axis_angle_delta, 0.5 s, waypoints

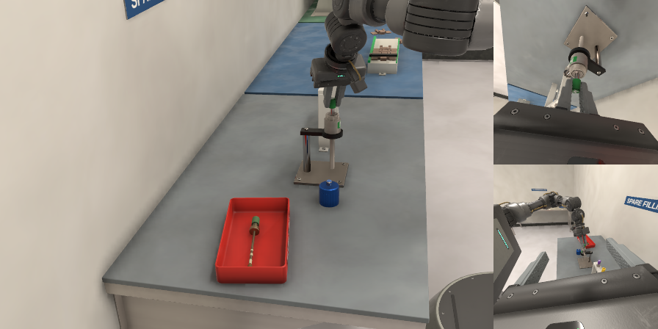R 395 -176 444, 21 97 -15, 96 -16 25, 110. L 541 192 195, 16 -44 -88, 94 34 0, 15. Camera 437 1433 662, 22 -87 -45, -97 -22 -6

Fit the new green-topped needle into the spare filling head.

right position: 0.1 0.0 0.0
left position: 0.0 0.0 -1.6; rotation: 0.65 -0.44 -0.62 0.1; gripper: 0.0
